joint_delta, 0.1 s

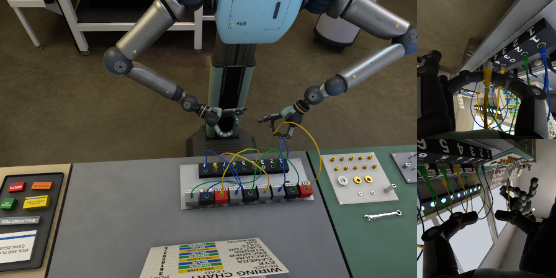R joints 38 55 -122 113 45 9 -46, 328 -53 157, 51 84 -19, -83 54 15, 25, tips 0 -22 129, 23 103 129, 0 20 130, -23 100 132. L joints 73 61 -118 128 -25 -21 -15, 352 119 146, 15 -51 -85, 88 47 -12, 7, tips 0 14 128, 23 -78 145, 0 -10 131, -23 -77 146. Torso joints 846. Base. Camera 975 -278 1049, -56 9 -83, 9 99 5

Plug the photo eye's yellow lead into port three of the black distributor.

R468542508537536439484501t500500500i500501499r500504496 L451454507498555381544493t500484490m500527479 B500500500
